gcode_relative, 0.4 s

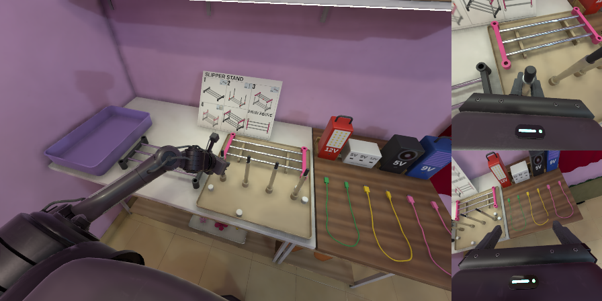R 411 -346 344, 67 11 -73, 0 -99 -15, 110. L 556 253 102, 70 -17 -70, -23 -97 0, 15. Base. Head 26 45. Camera 126 35 664, 63 31 -71, 44 -90 0

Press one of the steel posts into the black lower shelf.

T2 G91 G1 X-1.1 Y1.3 Z23.5 A0.0 B0.0 C0.0 S0.0
